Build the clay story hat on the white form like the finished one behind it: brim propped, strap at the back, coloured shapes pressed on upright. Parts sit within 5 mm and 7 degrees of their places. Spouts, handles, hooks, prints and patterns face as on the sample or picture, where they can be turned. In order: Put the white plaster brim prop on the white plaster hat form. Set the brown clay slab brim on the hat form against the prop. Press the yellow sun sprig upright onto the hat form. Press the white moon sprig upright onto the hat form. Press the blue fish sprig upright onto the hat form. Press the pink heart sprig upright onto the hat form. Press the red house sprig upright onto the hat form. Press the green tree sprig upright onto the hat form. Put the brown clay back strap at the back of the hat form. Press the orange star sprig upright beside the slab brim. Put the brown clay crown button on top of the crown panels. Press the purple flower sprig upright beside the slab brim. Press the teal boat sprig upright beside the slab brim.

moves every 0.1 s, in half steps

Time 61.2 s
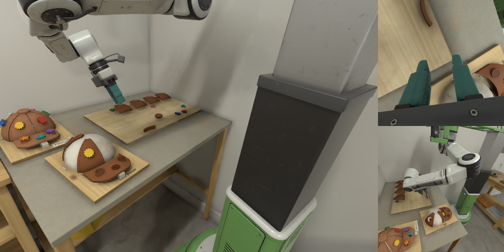C528 R439574429545589497555469422032e433491355

R571524580520536516500
R572526579518536517500
R572528579517538515500
R571532578516538516500
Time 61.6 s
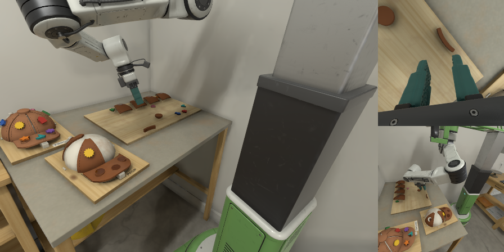C528 R454580446534594498534486407032e425499367

R571532578514538517500
R571532578513538516500e454548615
R569534579513538516500
R568534577511538517500
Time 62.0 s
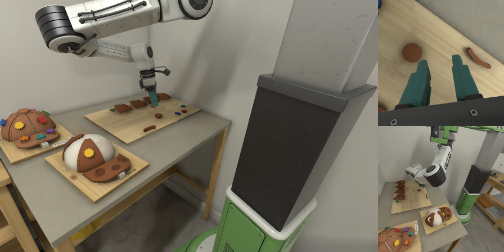C528 R469587462522598499508497400032e416510390

R570534576509538518500
R571532578508540516500
R571532578507540517500e511546661
R570528576507538517500e525538659
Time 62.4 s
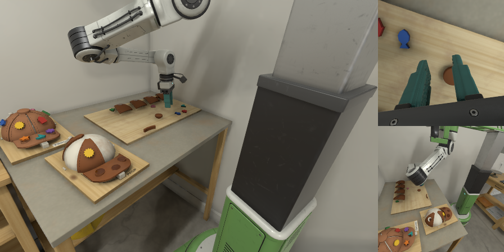C528 R484594478509600499479501402032e415521422

R564522570506536516500e534530641
R554516560502530513500e537524617
R539510544501522509500e531512583
R525504527502514506500
